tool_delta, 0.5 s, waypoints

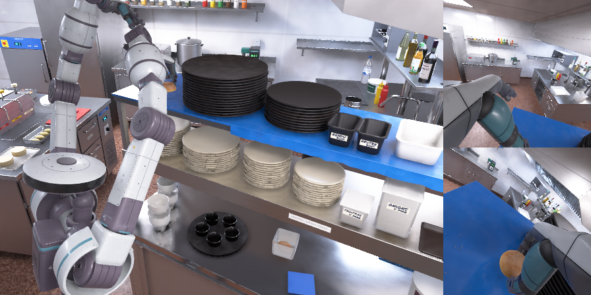R -240 523 1490, 12 99 -10, 66 -1 75, 35, tips 21 19 153, 22 96 155, 8 54 88. L -387 305 1674, 63 78 0, -1 1 -100, 119, tips 21 14 152, 30 -130 154, 6 -130 154. Camera 1327, 1 49 87, 100 -1 0

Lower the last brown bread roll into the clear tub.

R497494494500500500497t500502500i500498500m500500500 L500500501
